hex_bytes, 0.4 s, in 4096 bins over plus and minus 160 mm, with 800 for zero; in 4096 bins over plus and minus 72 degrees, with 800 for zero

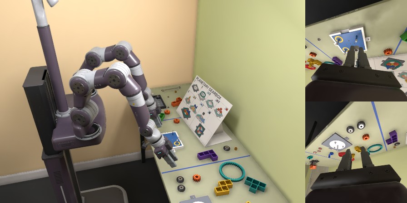R 82 879 878, 54 83 -12, 21 0 98, 31. L 21 929 1242, 36 93 -8, 21 0 98, 14. Base. Camera 1040, -1 52 85, 100 2 0

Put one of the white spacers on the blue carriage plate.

7FF7FD803800800800ACD7DF7F4985800800800DF8800800800
